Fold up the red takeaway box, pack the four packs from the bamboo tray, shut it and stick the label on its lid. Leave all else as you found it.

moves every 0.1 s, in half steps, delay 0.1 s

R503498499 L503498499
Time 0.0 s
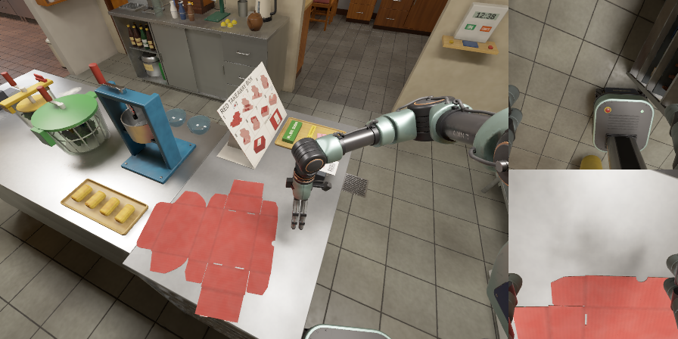C550 R531671355500600500491500400126t500425646i512574647m488574647e607597370 L465671194500600500509500600126t500575645i512426647m488426647e543627186

Rt500498499i500503499m500503499
Rt500490494i500510495m500510495 L501498498
Rt500481487i500520488m500520488
Rt500476482i500525484m500525484
Rt500481485i500521486m500521486
hold
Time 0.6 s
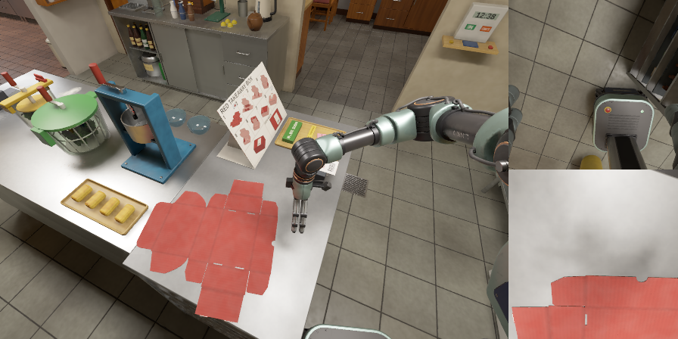C550 R531671355500600500491500400126t500405632i512594635m488594635e607597370 L465671194500600500509500600126t500575645i512426647m488426647e543627186

hold
hold
R496494494t500501500i500499500m500499500 L507498499499504502500t500499500i500501500m500501500
R464486477493506501500t500509508i500489506m500489506 L534490497496526509500t500491500i500509500m500509500
R431476457486512503500t500512510i500487508m500487508 L562482495491550516500t500488500i500512500m500512500
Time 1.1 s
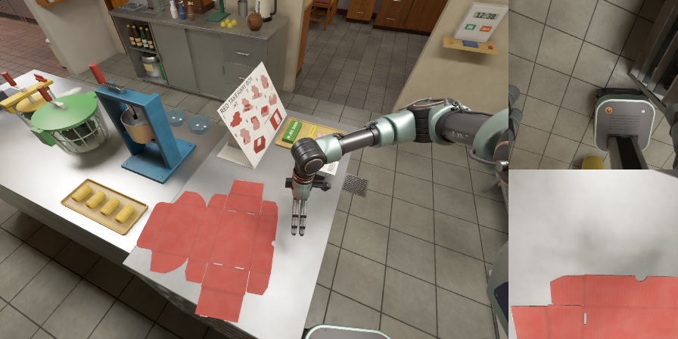C550 R530671354500600499491499400126t500399626i512601630m488601630e607598370 L465671194499600499512501599126t500574646i512427647m488427647e543628186

R413470445483516504500t500512510i500489507m500489507 L575476496490564520500t500489500i500511500m500511500
R410470441483516504500t500513510i500490507m500490507 L571474497490566520500t500491500i500511500m500511500
R409470443482514506500t500512508i500489507m500489507 L556474499490566520500t500493500i500511500m500511500
R409470443482514506500t500512508i500486509m500486509 L540472503491566518500t500494500i500511500m500511500
R408472445484516507500t500513506i500486507m500486507 L515466511493566517500t500494500i500511500m500511500
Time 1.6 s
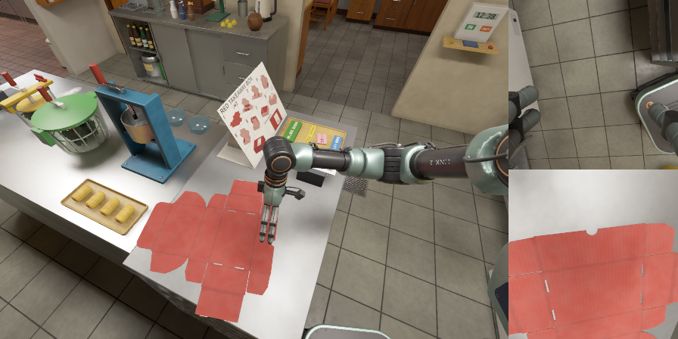C550 R506664340496599484478483404126t500417641i512584641m488584641e589620352 L481665194479598497563516576097t500559646i512445647m488445647e566636190

R408472445484516507500t500510503i500487504m500487504 L494462515494568515500t500494500i500511500m500511500
R411472444484514507500t500509502i500487502m500487502 L471460518495568513500t500493500i500511500m500511500
R411470444484516507500t500504500i500488500m500488500 L454458522497568514500t500492500i500511500m500511500
R411470444484516508500i500488500m500488500 L444458525498568514500t500491500i500512500m500512500
R412472446484516508500t500503500i500488500m500488500 L441464521498566514500t500491500i500512500m500512500
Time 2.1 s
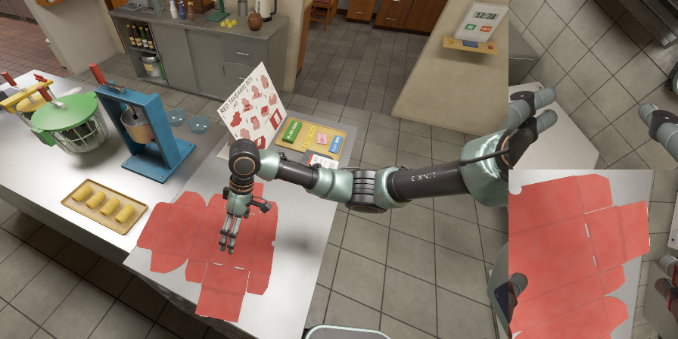C550 R484657326488595471467469411118t500430646i512565647m488565647e566625335 L477655199468594507591529531074t500550646i512459647m488459647e566636189

R413472445484514508500t500510500i500488500m500488500 L436468519499568517500t500491500i500506500m500506500
R414472445484514508500t500511500i500488500m500488500 L434474518501566518500t500491500i500506500m500506500
R413470445485516509500t500510500i500488500m500488500 L430478517503566519500t500489500
R413470445485516509500t500509500i500488500m500488500 L429482516504566521500t500496500i500501500m500501500
R414470445485516511500t500509500i500488500m500488500 L427484513504566521500t500492498i500508498m500508498
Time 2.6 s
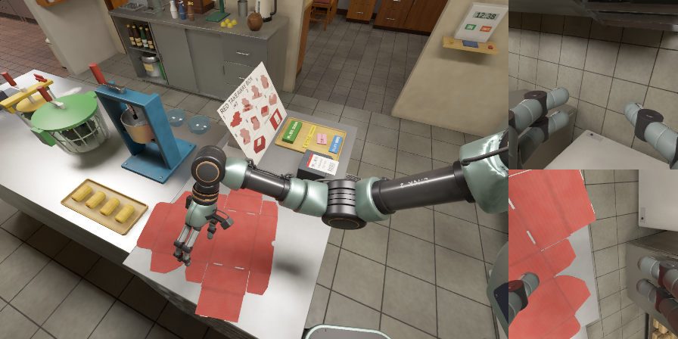C550 R457649310476588459457453423087t500442646i512546647m488546647e548620323 L457647205465589531584544469048t500535646i512471647m488471647e550631181

R414472447485516511500t500509500i500488500m500488500 L429486514505566519500t500496500i500501500m500501500
R414472447485516511500t500510500i500488500m500488500 L429484516505564519500t500493499i500505499m500505499
R417472449485514511500t500510500i500495500m500495500 L429484516504564521500t500486497i500509498m500509498
R452482469t500510500i500495500m500495500 L436486515503558519500t500499500i500498500m500498500
R485492489t500510500i500496500m500496500 L443488513504554517500
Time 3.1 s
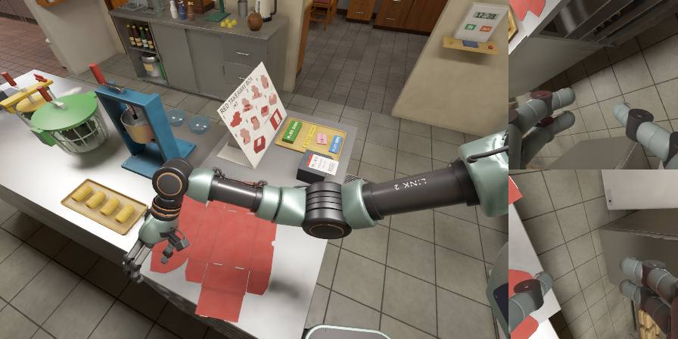C550 R434643296463579451452439437059t500456646i512532647m488532647e534611314 L437644210475581553545558432029t500524644i512478645m488478645e531619176

Rt500512500 L456488512503542514500
Rt500502500i500498500m500498500 L481492505501522509500
R506496500t500510498i500491498m500491498
Rt500505500i500499500m500499500
Rt500511498i500494499m500494499 L504500500
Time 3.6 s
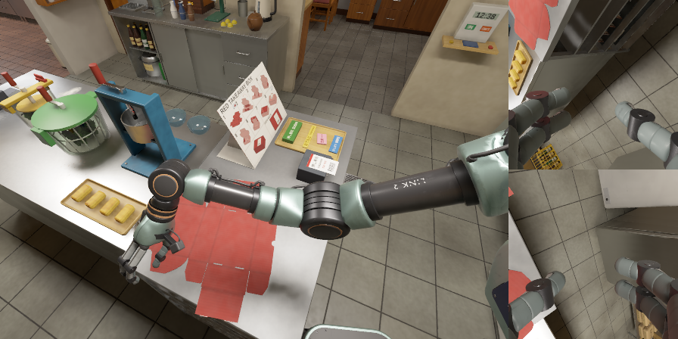C550 R433642295463579451452439437041t500468645i512525646m488525646e533610313 L429642212482579559522562425040t500529645i512472646m488472646e519606177

Rt500501501i500504501m500504501
Rt500499500
R502496501 L504498502
R504496502i500502500m500502500 L506496502
hold
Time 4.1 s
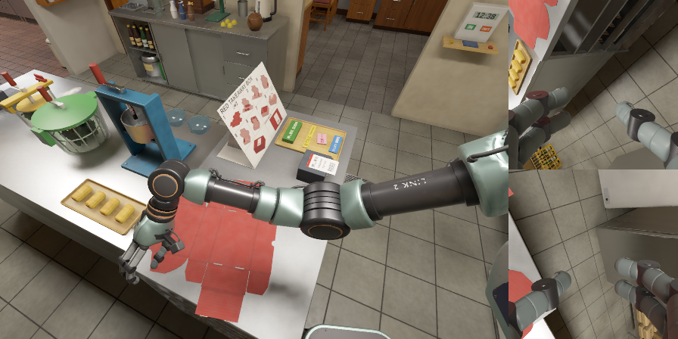C550 R433642295463579451452439437040t500471645i512528647m488528647e533610313 L429643212482579559522562425040t500529645i512472646m488472646e519607177

hold
hold
hold
B499495499
B498486497
B497474495
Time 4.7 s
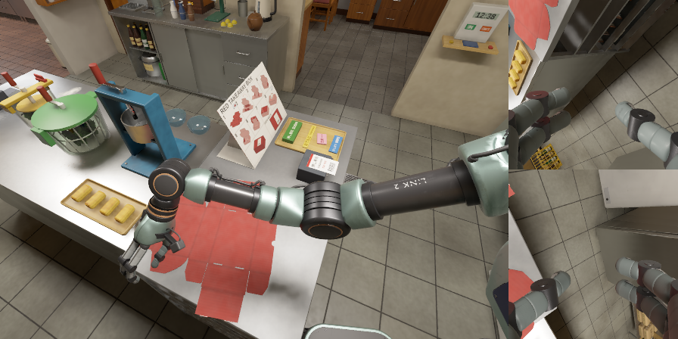C550 R433642296463579452452439437041t500471645i512528647m488528647e533610314 L429643213482578559522562425040t500529645i512472646m488472646e519607178

B495462492
B494452490
B493443488
B492438487
B491434486
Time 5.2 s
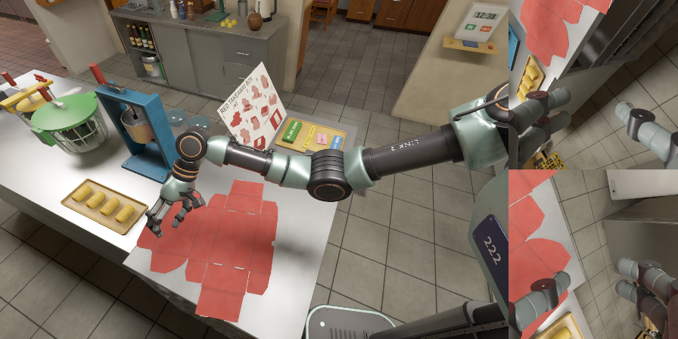C550 R441642326461579453450439439041t500471645i512528647m488528647e540610337 L434642243484579560519562424040t500529645i512472646m488472646e522607201

B491434486
B491436486
B492439486
B493446488
B494453490
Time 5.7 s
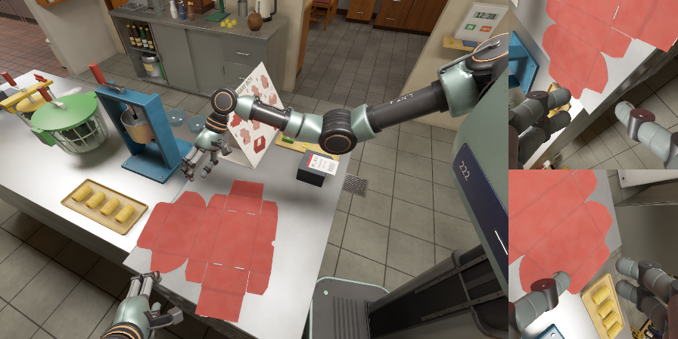C550 R454642368459579454447438442041t500471645i512528647m488528647e554610374 L443642285487579560515562423040t500529645i512472646m488472646e529607239

B495462492
B497474494
B498485496
hold
hold
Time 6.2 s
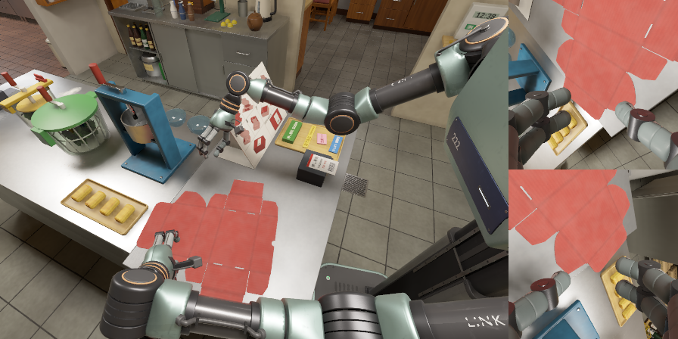C550 R460642387458579455446438443041t500471645i512528647m488528647e561610393 L447642305489579560514561422040t500529645i512472646m488472646e532607259

hold
hold
hold
hold
hold
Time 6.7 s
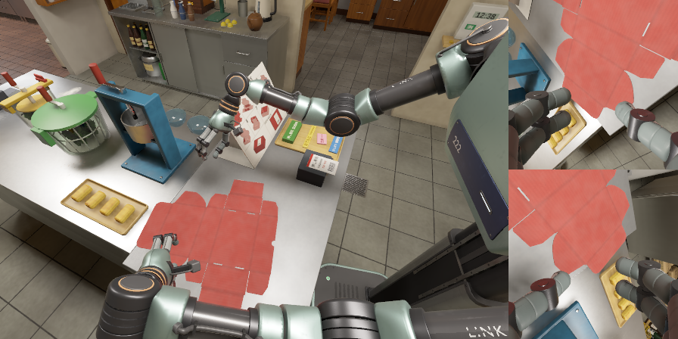C550 R460642386458579456446439443041t500471645i512528647m488528647e561610392 L447642303489579561514562423040t500529645i512472646m488472646e532607259

hold
hold
hold
R503504499e496502500 L503504499e497500503
R504516502e496514500 L504514502e497512503
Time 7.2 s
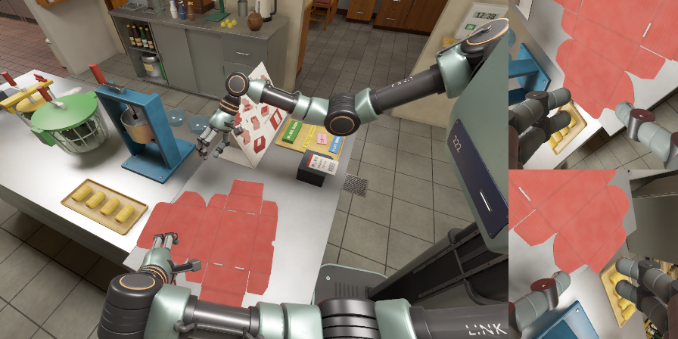C550 R460642386458579456446439443041t500471645i512528647m488528647e561610393 L447643303489579561514562423040t500529645i512472646m488472646e533607259

R504530502e496528500 L504528502e497528503
R503542499e496538500 L502542501e497538503
R503550499e496542498 L503552499e497542501
R503554499e498542499 L503554499e497540501
R503546499e497538501 L503546499e497538501
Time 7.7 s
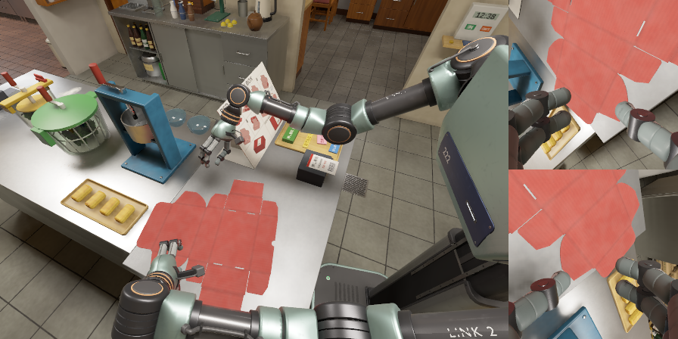C550 R460653386458579456446439443041t500471645i512528647m488528647e561618393 L447654303489579561514562423040t500529645i512472646m488472646e533616259

R504538500e496536500 L504538500e497536503
R504534500e496534500 L504534500e495536502
R503536499e496536500 L504534500e495536502
R502540501e496538500 L503538499e495538502
R503542499e496540500 L503542499e495538502
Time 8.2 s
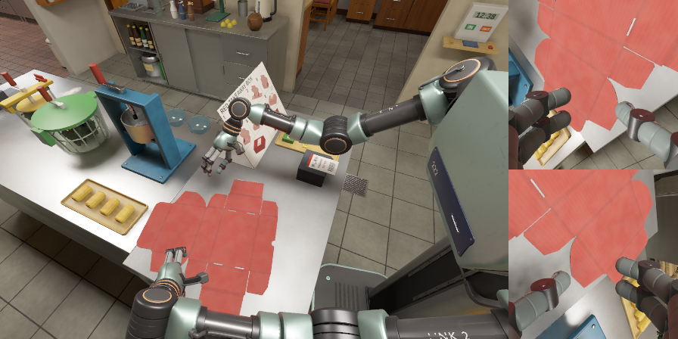C550 R460664386458579456446439443041t500471645i512528647m488528647e562629393 L447665303489579561514562423040t500529645i512472646m488472646e533627259

R503540499e496538500 L503542499e497538503
R503540499e496538500 L503540499e497536503
R502536501e496536500 L503534499e495536502
R503526499e495536502 L502526501e495536502
R503512499e496522500 L502512501e495522502
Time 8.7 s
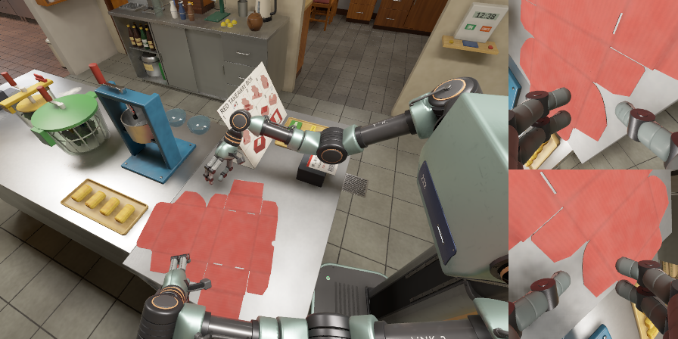C550 R460676386458579456446439443041t500471645i512528647m488528647e562641393 L447676303489579561514562423040t500529645i512472646m488472646e533638259

hold
L504496500
R504498500
hold
hold
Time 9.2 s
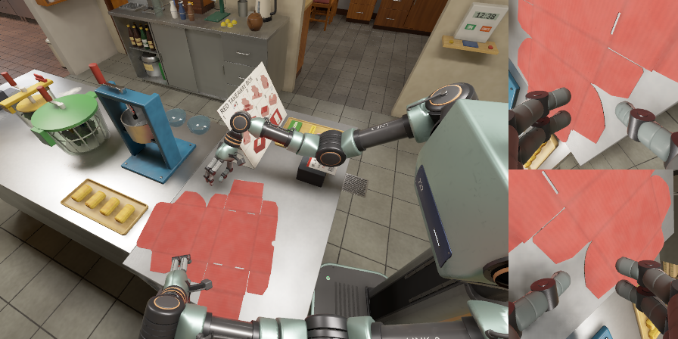C550 R460676386458579456446439443041t500471645i512528647m488528647e561644393 L447677303489579561514562423040t500529645i512472646m488472646e533642259

R503514499500492500500 L501518503
R505536498500480500500 L500546506
R505554498500472500500 L501564509
R505560498500470500500 L501560509
R506550496500478500500 L501546507
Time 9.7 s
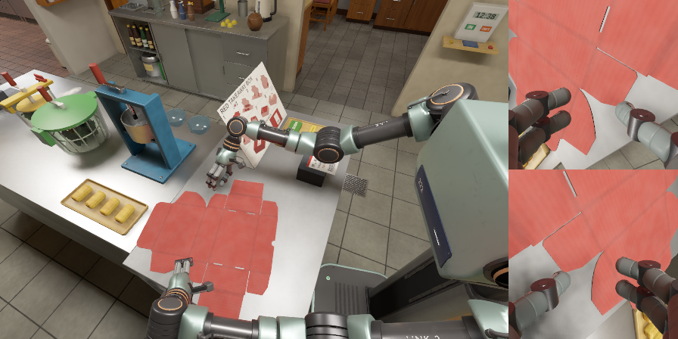C550 R461685386465579450455439435041t500471645i512528647m488528647e559641394 L447687305489579561514562423040t500529645i512472646m488472646e533642260

R505540493499488502500 L503532503
R504526495 L504516502
R504518495502498501500 L504510502
R503508497 L504506502
hold
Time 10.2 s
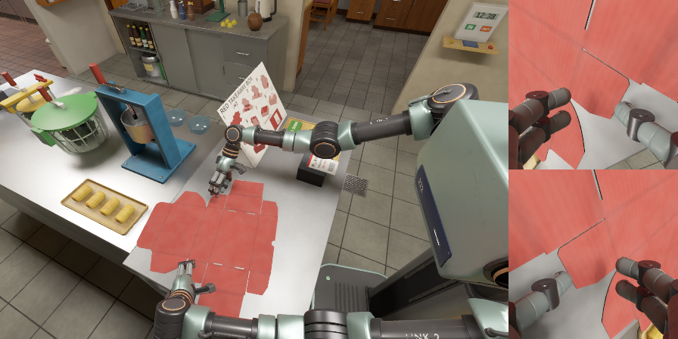C550 R461693385469579447461438432040t500472645i512528647m488528647e555636394 L447693306489579561514562423039t500528645i512472646m488472646e532641261

hold
Rt500498501
Rt500497501 Lt500503501
R503502493t500497502 L505500504
R502500486t500496502 L505500513t500504501
R502500484 L507500516
R503502488t500496501
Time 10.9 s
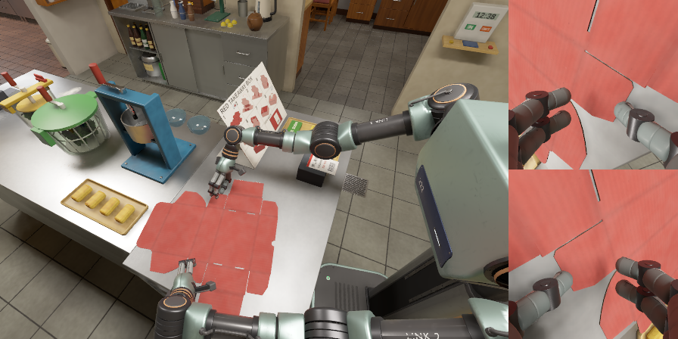C550 R461694384469579447461439431039t500473645i512528647m488528647e555636394 L447693307489579561514562422039t500528645i512472646m488472646e533642262

R504498491t500497501 L505498509t500502501
R504490491 L506490507
R505480489 L507478509
R503468488t500501499 L506466511t500498500
R503456482 L508456518
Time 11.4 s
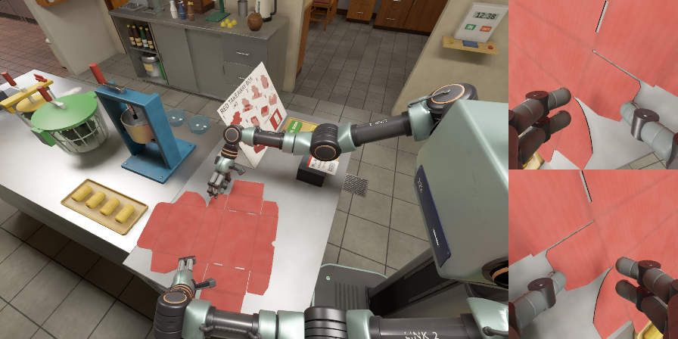C550 R460691382469579448461439431046t500466647i512528647m488528647e556637393 L447691308489579560514561422045t500534647i512472646m488472646e533642262

R501452472t500505498 L511452526t500494499
R499456461t500507499 L511454537t500493499
R496462453t500509499 L511464546t500492498
R501478483t500509499 L505478515t500492499
R507492540 L492490458
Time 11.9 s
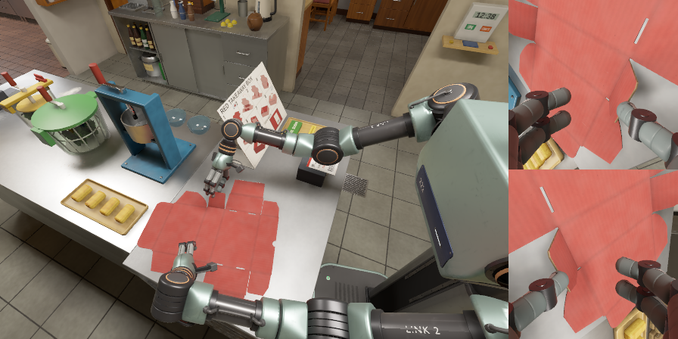C550 R460680375469579448461439431040t500471645i512528647m488528647e556638389 L449680316489579560513561422039t500529645i512472646m488472646e533642266

R512496561 L489496437
R510494534t500499500 L499496465t500502500
Rt500497501 L506496492
Lt500503500
hold
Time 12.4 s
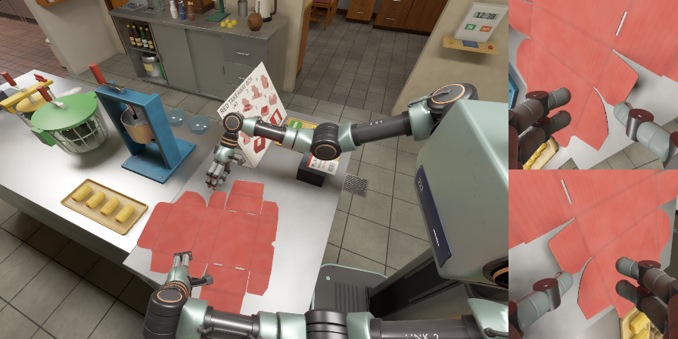C550 R461679384469579447461439431039t500472645i512528647m488528647e556637394 L447679307489579561514562423039t500528645i512472646m488472646e533642261

hold
hold
L501496498
hold
hold
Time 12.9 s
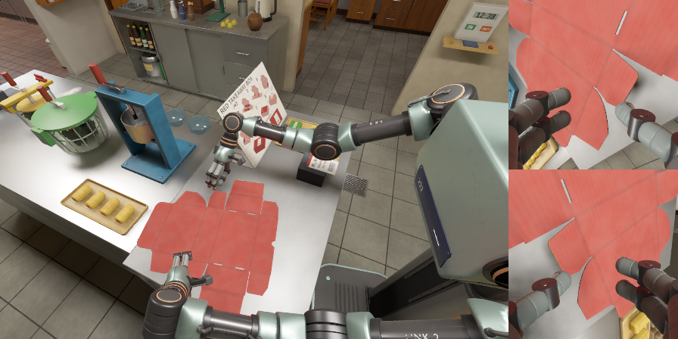C550 R461679384469579447461439431040t500471646i512528647m488528647e556637394 L447679307489579561514562423040t500529645i512472646m488472646e532641261

hold
R507540509 L500540489
R509574515500502500500 L501572483500502500500
R504556500 L504554500
R498510478 L505510519
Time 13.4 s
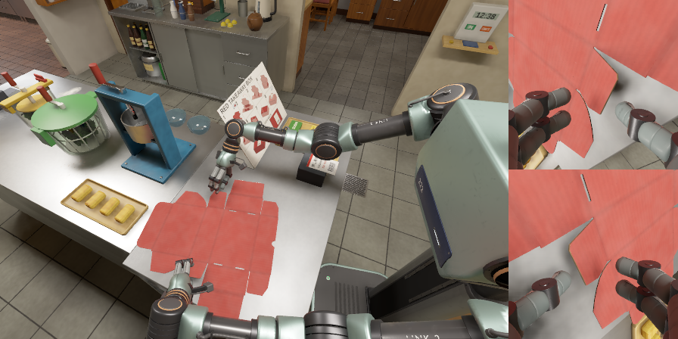C550 R462689385469579447460439432040t500471646i512528647m488528647e557638395 L446689305490579561513562422040t500529645i512472646m488472646e532641260

R499480471 L508482527
R502470475500500500500 L510472523
R500468474 L509470525
R498474469 L509472532
R495478450 L511476548502500501500
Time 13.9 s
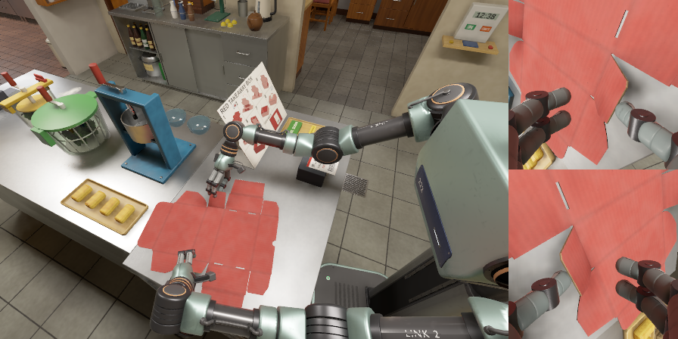C550 R460685379469579447460439432040t500471646i512528647m488528647e557639391 L448684311489579561513562422040t500529645i512472646m488472646e533642264

R491484433497500503500 L515484564504500500500
R491498427489500506500 L518498572513500501500t500500501
R491514427481500509500 L519512570520500504500
R495528439478500512500t500500499 L517528559524500505500
R496532453479500513500 L514534545524500505500
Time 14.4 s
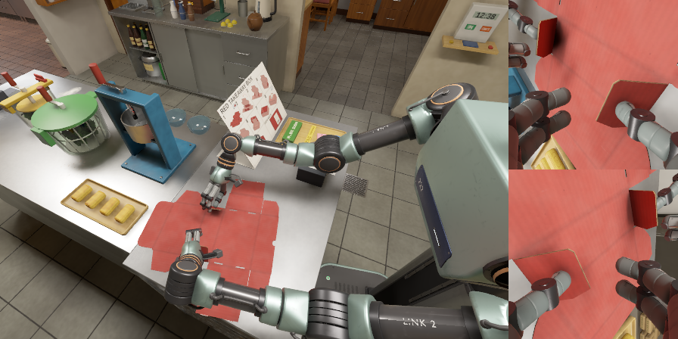C550 R457685361465572440464431438041t500471646i512528647m488528647e557641383 L451684329488572569512570429040t500529646i512472646m488472646e536644271

R500524474485500509500 L509524525516500502500
R502506490493500506500 L507508509508500501500
R505478504505500504500 L502478494498500506500
R512458513512500503500 L505458483491500507500
R532444526516496502500t500500501 L520444463486504507500
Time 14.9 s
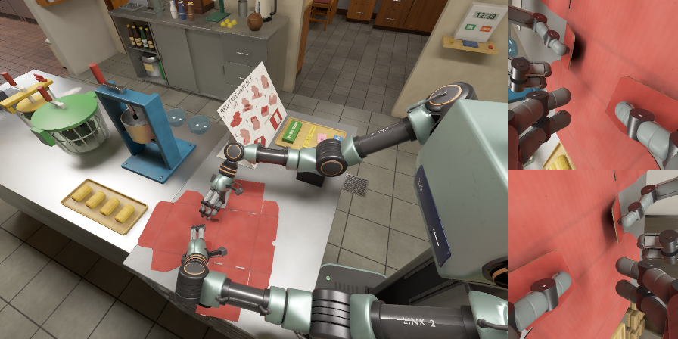C550 R457686357461566436468425442040t500471645i512528647m488528647e559644382 L452686333486566574509575435040t500529646i512472646m488472646e538646272

R557444541517490501500 L539444442484510507500
R580456548514484497500 L556456426486514503500
R593474547511482494500 L569476422487518499500
R603496544508478492500 L580498422489522495500
R606514537506476492500 L586512427492524494500
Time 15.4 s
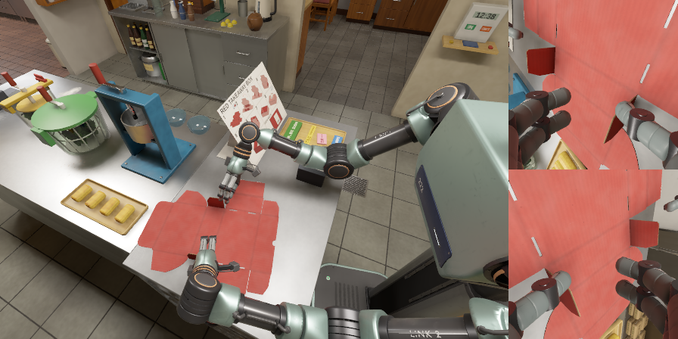C550 R475676368469575441475434430040t500471646i512528647m488528647e567652386 L465676316491574566499567425040t500529646i512472646m488472646e545654264

R604522532504476491500 L586522432494524493500
R604526530504478491500 L588526434494522493500
R603534527503480493500 L586534438494520493500
R599540523502482494500 L584540444496518494500
R575548513 L565548462497512497500
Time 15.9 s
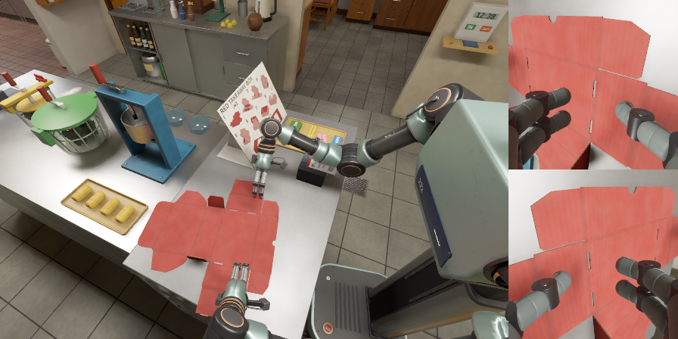C550 R503684377486578440485438423040t500471646i512528647m488528647e583661395 L488683298508578562488562423040t500529646i512472646m488472646e556662249

R547552502501496498500 L543552481
R521542496 L521542496
R508528497 L508528501
R501512498 L501512503
hold
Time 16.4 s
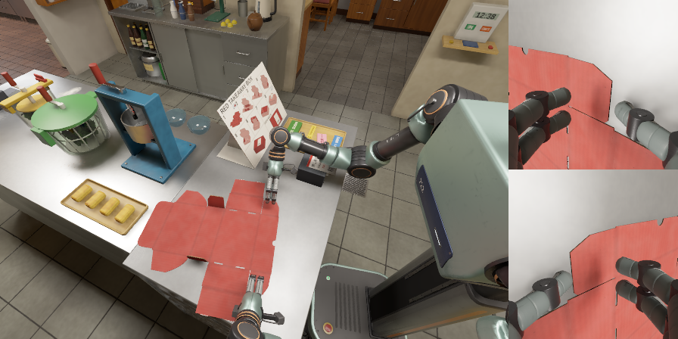C550 R512694377488579440487439422038t500473645i512528647m488528647e594665396 L496693295511579561485562423039t500528646i512472646m488472646e566666244

Rt500497500 Lt500502500
Lt500503500
Rt500496501
R500500494t500495501 L503500508t500504500
R501500487 L506500518
R501500483t500495501 L508500523
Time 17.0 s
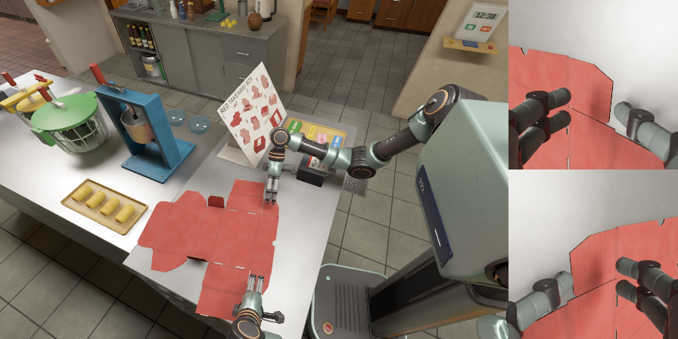C550 R511694377489579440487439422039t500473645i512528647m488528647e594665396 L496694296511579561485562423039t500528645i512472646m488472646e566666245

R501502481t500495501 L508500523t500504501
R502502486t500495502 L505500515
R501502492 L503500508
R500494494 L504492506
R500486494 L504484506t500502501
